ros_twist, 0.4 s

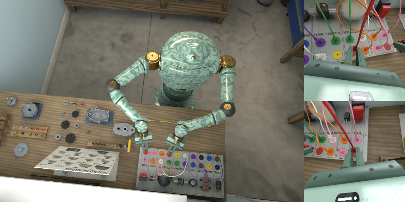R 643 -248 82, 69 15 -71, 23 -97 1, 11. L 648 -83 84, 65 -26 -71, -37 -93 0, 11. Base. Camera 800 -203 1477, -34 -2 -94, -7 100 1

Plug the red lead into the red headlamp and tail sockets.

right_twist: {linear: {x: 0.001, y: 0.000, z: -0.005}, angular: {x: 0.00, y: 0.00, z: 0.00}}
right_gripper: {position: 0.000}
left_twist: {linear: {x: 0.000, y: -0.001, z: -0.006}, angular: {x: 0.00, y: 0.00, z: 0.00}}
left_gripper: {position: 0.000}
cmd_vel: {linear: {x: 0.000, y: 0.000}, angular: {z: 0.000}}
